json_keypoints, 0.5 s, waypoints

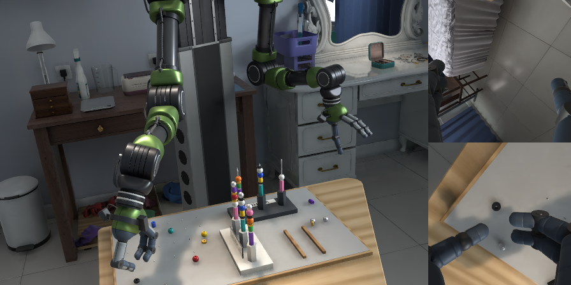R 533 -644 58, 0 1 -100, -46 89 1, 23, tips 0 -21 130, 12 19 130, -12 20 131. L 438 223 68, 65 0 -76, -75 6 -65, 126, tips 0 75 145, 12 -74 147, -12 -74 147. Base. Camera 1346 -957 670, -77 52 -37, 59 81 -9
{"right": {"points": [533.8, -645.5, 178.4, 543.3, -663.3, 58.2, 523.6, -625.0, 58.6], "thumb": [0.0, -20.9, 129.8], "index": [11.5, 18.8, 130.1], "middle": [-11.5, 19.7, 130.8]}, "left": {"points": [359.3, 223.5, 158.7, 382.8, 227.3, 20.2, 493.0, 219.0, 115.8], "thumb": [0.0, 75.2, 145.4], "index": [11.5, -74.1, 146.5], "middle": [-11.5, -74.1, 146.5]}, "base": [0.0, 0.0, 0.000]}

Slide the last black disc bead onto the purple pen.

{"right": {"points": [533.4, -647.6, 131.4, 543.3, -666.6, 11.4, 524.2, -628.0, 11.5], "thumb": [0.0, -21.0, 130.2], "index": [11.5, 18.9, 130.1]}, "left": {"points": [359.2, 223.6, 158.6, 382.8, 227.4, 20.2, 493.0, 219.1, 115.8]}, "base": [0.0, -0.1, 0.000]}
